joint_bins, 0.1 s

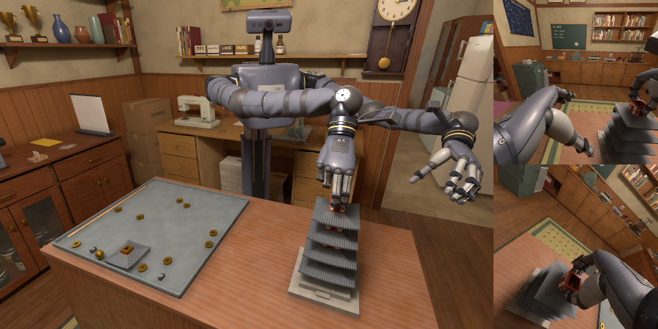R joints 89 -2 -75 39 42 -88 75, 742 -62 272, 1 1 -100, 80 -60 0, 35, tips 15 21 125, 23 70 126, 7 70 126, -10 42 56, -22 42 51. L joints 73 17 -33 32 91 -58 -16, 787 145 293, 3 -70 -71, -93 24 -28, 96, tips 15 12 123, 21 -106 124, 4 -106 125, -13 -107 122, -28 -104 102. Torso joints 710. Base. Camera 1151 -387 580, -88 23 -42, 26 97 -1

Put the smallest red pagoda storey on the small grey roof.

131 129 130 130 129 124 127 119 128 125 128 128 131 128 128 131 128 128 128 129 128 128 128 128 128 128 128 128 128 128 255 128 128 128 128 128 128 128 128 128 128 128 128 128 128 128 127 128 128 128
